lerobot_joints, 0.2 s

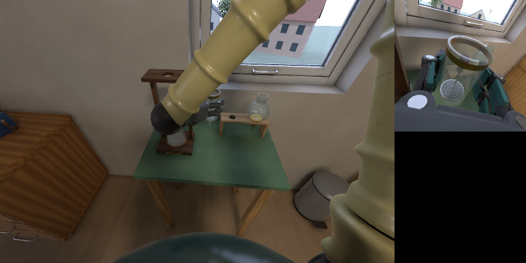R joints 150 11 43 135 -102 -95 -32, 607 -150 1056, 67 -68 -29, -72 -70 0, 57. Torso joints 506. Camera 132 -14 1361, 73 -12 -67, -17 -99 0
{"j1.pos": 149.8, "j2.pos": 10.6, "j3.pos": 42.7, "j4.pos": 135.0, "j5.pos": -102.2, "j6.pos": -95.0, "j7.pos": -31.6, "grip.pos": 51, "t1.pos": 505.8}

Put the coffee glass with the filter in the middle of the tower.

{"j1.pos": 150.0, "j2.pos": 7.3, "j3.pos": 47.4, "j4.pos": 134.6, "j5.pos": -99.0, "j6.pos": -95.7, "j7.pos": -31.0, "grip.pos": 43, "t1.pos": 506.0}
